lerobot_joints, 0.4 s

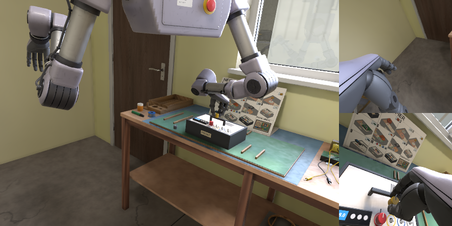R joints -35 13 116 -26 -90 106, 182 -430 146, 0 0 -100, -13 -99 0, 14, tips 15 30 124, 21 58 125, 5 59 125, -12 43 56, -28 40 51. L joints 3 19 133 16 -97 13, 440 320 353, 0 0 -100, -100 0 0, 96, tips 15 12 123, 26 -105 124, 5 -106 125, -16 -106 122, -40 -102 103. Torso joints 656. Base. Camera -635 444 536, 77 -54 -32, -55 -83 7
{"right_j1.pos": -35.3, "right_j2.pos": 12.7, "right_j3.pos": 116.3, "right_j4.pos": -25.7, "right_j5.pos": -90.1, "right_j6.pos": 106.0, "right_grip.pos": 14, "right_thumb_x.pos": 14.6, "right_thumb_y.pos": 30.2, "right_thumb_z.pos": 124.1, "right_index_x.pos": 21.4, "right_index_y.pos": 58.5, "right_index_z.pos": 125.4, "right_middle_x.pos": 5.0, "right_middle_y.pos": 59.1, "right_middle_z.pos": 124.8, "right_ring_x.pos": -11.8, "right_ring_y.pos": 42.6, "right_ring_z.pos": 55.5, "right_little_x.pos": -27.7, "right_little_y.pos": 39.9, "right_little_z.pos": 50.8, "left_j1.pos": 2.8, "left_j2.pos": 18.8, "left_j3.pos": 132.5, "left_j4.pos": 15.5, "left_j5.pos": -96.8, "left_j6.pos": 12.7, "left_grip.pos": 100, "left_thumb_x.pos": 15.0, "left_thumb_y.pos": 12.0, "left_thumb_z.pos": 123.1, "left_index_x.pos": 25.9, "left_index_y.pos": -105.5, "left_index_z.pos": 124.4, "left_middle_x.pos": 5.0, "left_middle_y.pos": -106.2, "left_middle_z.pos": 125.3, "left_ring_x.pos": -16.1, "left_ring_y.pos": -106.3, "left_ring_z.pos": 121.7, "left_little_x.pos": -39.7, "left_little_y.pos": -102.0, "left_little_z.pos": 103.2, "t1.pos": 655.6, "forward.pos": 0.0, "left.pos": 0.0, "turn_left.pos": 0.0}

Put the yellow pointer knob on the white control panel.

{"right_j1.pos": -39.0, "right_j2.pos": 6.8, "right_j3.pos": 115.4, "right_j4.pos": -31.0, "right_j5.pos": -86.0, "right_j6.pos": 107.5, "right_grip.pos": 0, "right_thumb_x.pos": 15.9, "right_thumb_y.pos": 43.0, "right_thumb_z.pos": 120.1, "right_index_x.pos": 20.4, "right_index_y.pos": 50.6, "right_index_z.pos": 122.8, "right_middle_x.pos": 5.0, "right_middle_y.pos": 54.2, "right_middle_z.pos": 122.8, "right_ring_x.pos": -11.6, "right_ring_y.pos": 42.6, "right_ring_z.pos": 55.4, "right_little_x.pos": -27.5, "right_little_y.pos": 40.0, "right_little_z.pos": 50.7, "left_j1.pos": 2.7, "left_j2.pos": 18.8, "left_j3.pos": 132.6, "left_j4.pos": 15.5, "left_j5.pos": -96.7, "left_j6.pos": 12.7, "left_grip.pos": 100, "left_thumb_x.pos": 15.0, "left_thumb_y.pos": 12.0, "left_thumb_z.pos": 123.1, "left_index_x.pos": 25.9, "left_index_y.pos": -105.4, "left_index_z.pos": 124.4, "left_middle_x.pos": 5.0, "left_middle_y.pos": -106.2, "left_middle_z.pos": 125.3, "left_ring_x.pos": -16.1, "left_ring_y.pos": -106.3, "left_ring_z.pos": 121.7, "left_little_x.pos": -39.7, "left_little_y.pos": -102.0, "left_little_z.pos": 103.2, "t1.pos": 655.6, "forward.pos": 0.0, "left.pos": -0.1, "turn_left.pos": 0.0}
